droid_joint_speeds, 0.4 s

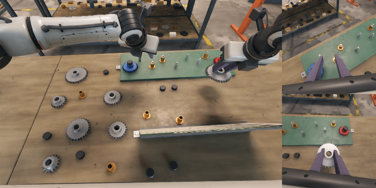R joints 108 65 -113 116 -112 65 64, 527 -314 935, 49 -5 -87, -11 -99 0, 31. L joints 89 13 -97 81 58 -59 -121, 638 -31 921, 58 -21 -78, -34 -94 0, 42. Torso joints 344. Base. Camera 143 -1 1303, 59 -1 -81, -1 -100 0

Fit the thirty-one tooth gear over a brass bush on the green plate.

[-0.08, -0.46, -0.01, -0.94, 0.36, -0.28, -0.53, 1.00, 0.07, 0.63, -0.03, 0.83, -0.08, -0.31, 0.43, 0.67, -0.003, 0.000, 0.000, 0.000]
